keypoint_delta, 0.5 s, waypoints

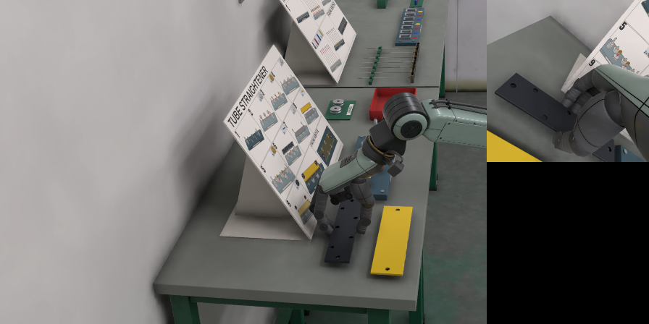R 106 875 1376, 1 100 0, -97 1 24, 42, tips 19 26 148, 31 87 150, 8 87 150, -13 52 67. Base. Camera 1749, -5 46 89, 99 11 0

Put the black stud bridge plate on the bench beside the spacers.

R501499501503500498494500500t500499500i500501500m500501500r500500500 B500500500
